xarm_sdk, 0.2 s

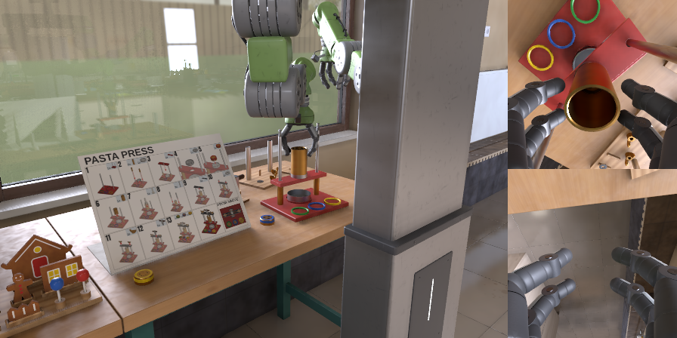R 533 -513 378, -2 -27 -96, 100 -8 0, 39, tips 18 -28 147, 18 27 147, -18 27 146, -18 -27 146. L 420 -211 186, 1 0 -100, 76 65 0, 56, tips 19 36 146, 18 -36 146, -18 -36 146, -18 36 146. Base. Camera -515 693 509, 76 -58 -28, -61 -79 -2
right.set_servo_cartesian([533.2, -512.6, 378.0, 179.9, 15.5, 85.3])
right.set_gripper_position(263)
right.move_thumb(18.4, -27.6, 146.7)
right.move_index(18.4, 27.4, 146.8)
right.move_middle(-18.4, 26.9, 146.3)
right.move_ring(-18.4, -27.0, 146.5)
left.set_servo_cartesian([419.7, -210.7, 186.1, 179.7, 0.3, 130.8])
left.set_gripper_position(377)
left.move_thumb(18.8, 36.3, 146.3)
left.move_index(18.4, -35.5, 146.3)
left.move_middle(-18.4, -36.4, 146.2)
left.move_ring(-18.4, 35.6, 146.3)
base.move(0.0, 0.0, 0.0)

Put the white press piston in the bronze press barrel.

right.set_servo_cartesian([533.3, -512.7, 378.0, 179.8, 15.5, 85.3])
right.set_gripper_position(262)
right.move_thumb(18.4, -27.5, 146.8)
right.move_index(18.4, 27.3, 146.8)
right.move_middle(-18.4, 27.3, 147.1)
right.move_ring(-18.4, -26.6, 146.6)
left.set_servo_cartesian([420.1, -211.5, 206.2, 179.8, 0.3, 130.8])
left.set_gripper_position(378)
left.move_index(18.4, -35.7, 146.4)
left.move_middle(-18.4, -36.6, 146.2)
left.move_ring(-18.4, 35.8, 146.3)
